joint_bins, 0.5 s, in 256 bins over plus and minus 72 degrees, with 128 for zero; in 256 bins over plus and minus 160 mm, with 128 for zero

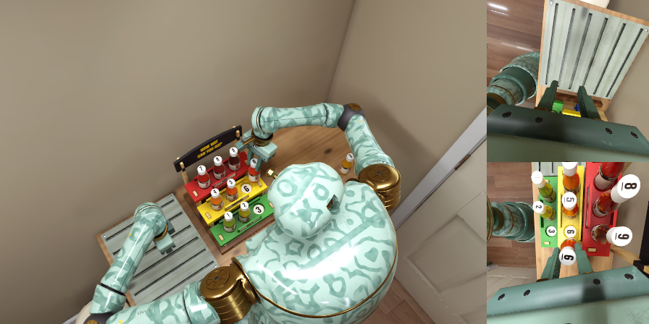R joints 72 35 -67 113 121 -112 7, 405 -86 1017, -7 26 -96, 97 24 -1, 27. L joints 57 70 -58 132 116 -115 5, 343 300 985, -1 0 -100, 100 0 -1, 39. Torso joints 368. Base. Camera -114 298 2168, 41 -27 -87, -56 -83 -1

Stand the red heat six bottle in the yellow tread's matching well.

128 118 127 123 128 124 125 39 128 128 128 128 128 128 128 89 128 128 128 128
